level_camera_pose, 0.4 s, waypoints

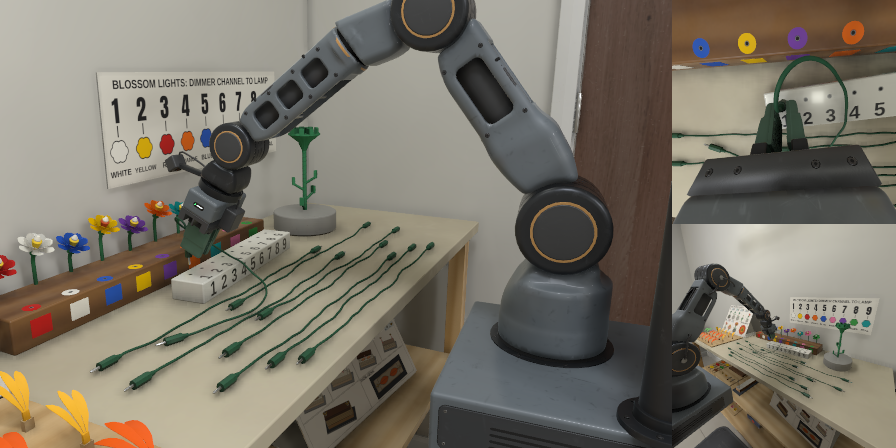R -227 277 919, -44 89 15, 34 1 94, 10. Base. Camera 366, 0 25 97, 100 0 0
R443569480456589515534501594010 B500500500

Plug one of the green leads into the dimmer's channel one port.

R443569479456589515534501594000
